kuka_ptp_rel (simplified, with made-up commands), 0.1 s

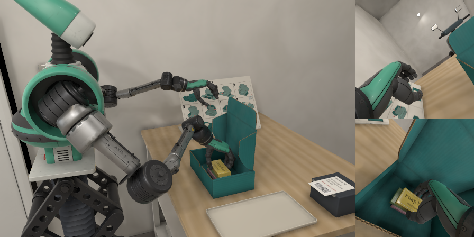R joints 40 22 -55 96 13 -78 54, 523 -43 49, 0 0 -100, 100 0 0, 48, tips 15 15 124, 21 78 125, 4 78 126, -13 77 122, -27 72 109. L joints 33 49 -32 115 14 -51 47, 596 205 240, 56 -7 -83, -82 7 -56, 40, tips 15 -19 124, 21 -74 125, 4 -74 126, -12 -75 121, -27 -76 109. Torso joints 317. Base. Camera 117 -972 624, 24 91 -35, 96 -28 -5

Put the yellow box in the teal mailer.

R: PTP_REL {A1 -0.01, A2 0.02, A3 0.00, A4 0.05, A5 0.00, A6 -0.02, A7 0.01}
R: GRIP(50.4)
R: SET_thumb({thumb_x 0.0, thumb_y -1.2, thumb_z 0.1})
R: SET_index({index_x 0.0, index_y 2.1, index_z -0.2})
R: SET_middle({middle_x -0.1, middle_y 2.0, middle_z -0.1})
R: SET_little({little_x 0.0, little_y 1.1, little_z 0.0})
L: GRIP(39.8)
